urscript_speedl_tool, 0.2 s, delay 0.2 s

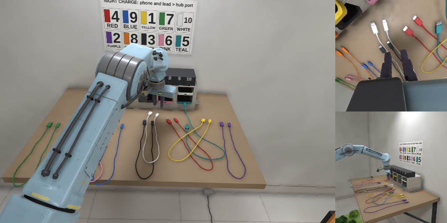R -20 507 808, 4 99 13, 96 1 -29, 19. Camera 609, 3 56 83, 100 -5 0

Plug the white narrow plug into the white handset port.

speedl(in_tool([-0.008, -0.023, 0.056, -0.04, 0.72, -0.01]), a=5)
rq_move(186)
